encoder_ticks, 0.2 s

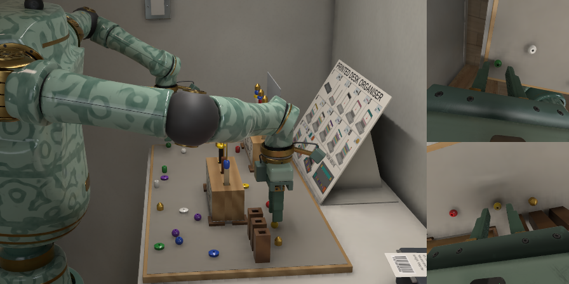R joints 92 19 -101 73 114 -90 81, 560 -102 855, 0 0 -100, 1 -100 0, 32. L joints 65 91 -81 124 100 -83 60, 332 424 856, 0 1 -100, 0 -100 -1, 32. Torso joints 301. Camera 348 -1192 1412, 7 94 -34, 100 -8 -1
3091,2260,899,2876,3341,1027,2972,32,2790,3082,1128,3457,3180,1108,2726,32,301

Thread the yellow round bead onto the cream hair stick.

3077,2255,897,2868,3327,1039,2966,32,2790,3082,1128,3457,3180,1108,2726,32,301
